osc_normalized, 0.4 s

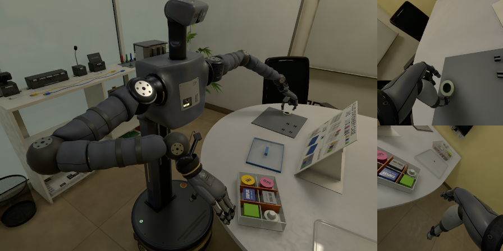R 440 -281 175, 0 0 -100, 97 26 0, 96, tips 15 -12 123, 21 106 124, 4 106 125, -13 107 122, -28 104 102. L 327 811 51, 0 0 -100, -80 -60 0, 38, tips 15 -10 124, 15 -83 126, 6 -44 74, -10 -40 66, -22 -39 59. Base. Camera 653 -647 705, -55 66 -52, 76 65 2

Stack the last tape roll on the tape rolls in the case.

[0.000, 0.000, 0.000, 0.000, 0.000, 0.000, -1.00, 0.000, 0.000, 0.000, 0.000, 0.000, 0.000, 0.000, 0.000, 0.000, 0.000, 0.000, 0.000, 0.000, 0.000, 0.000, -0.001, 0.001, -0.141, 0.000, 0.000, 0.014, 0.35, -0.001, -0.028, 0.000, 0.000, 0.026, 0.000, 0.000, 0.000, 0.000, 0.000, 0.000, 0.000, 0.000, 0.000, 0.000, 0.000, 0.000, 0.000]
